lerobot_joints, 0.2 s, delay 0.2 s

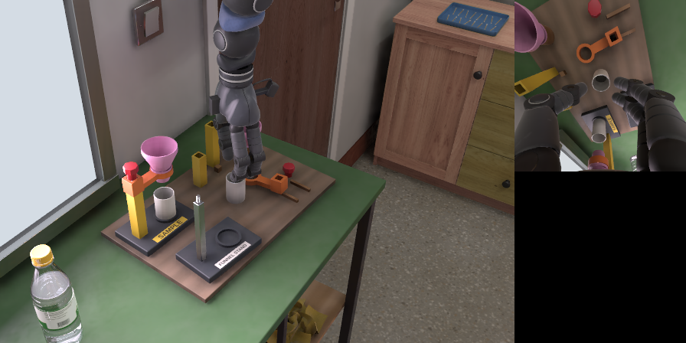R joints -26 124 6 117 -55 15 15, 594 -568 104, 1 0 -100, -45 89 -1, 44, tips 0 -34 177, 15 33 178, -15 33 178. Torso joints 608. Base. Camera 552 358 804, 0 -79 -62, -100 -1 2
{"j1.pos": -25.8, "j2.pos": 123.9, "j3.pos": 5.7, "j4.pos": 117.4, "j5.pos": -54.8, "j6.pos": 15.4, "j7.pos": 15.4, "grip.pos": 29, "thumb_x.pos": 0.0, "thumb_y.pos": -33.9, "thumb_z.pos": 176.7, "index_x.pos": 15.2, "index_y.pos": 32.5, "index_z.pos": 178.2, "middle_x.pos": -15.2, "middle_y.pos": 32.5, "middle_z.pos": 178.2, "t1.pos": 607.8, "forward.pos": 0.0, "left.pos": 0.0, "turn_left.pos": 0.0}

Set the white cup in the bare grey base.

{"j1.pos": -26.1, "j2.pos": 123.6, "j3.pos": 5.6, "j4.pos": 117.4, "j5.pos": -54.6, "j6.pos": 15.1, "j7.pos": 15.5, "grip.pos": 29, "thumb_x.pos": 0.0, "thumb_y.pos": -33.8, "thumb_z.pos": 176.5, "index_x.pos": 15.2, "index_y.pos": 32.9, "index_z.pos": 178.2, "middle_x.pos": -15.2, "middle_y.pos": 32.9, "middle_z.pos": 178.2, "t1.pos": 607.8, "forward.pos": 0.1, "left.pos": 0.1, "turn_left.pos": 0.0}
